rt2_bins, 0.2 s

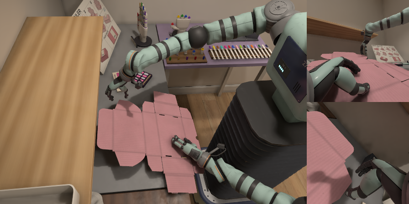R 669 -149 107, -11 0 -99, 99 0 -11, 47, tips 13 9 105, 18 69 105, 4 69 105. L 413 26 11, 25 -84 -48, -87 3 -50, 40, tips 17 -15 104, 17 -67 105, 5 -69 105. Base. Camera 625 476 837, -11 -62 -77, -99 11 5

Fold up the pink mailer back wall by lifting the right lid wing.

0 128 128 128 128 128 128 107 128 128 128 128 128 128 128 128 128 128 128 128 128 128 128 102 126 129 128 128 128 128 127 129 128 128 128 128
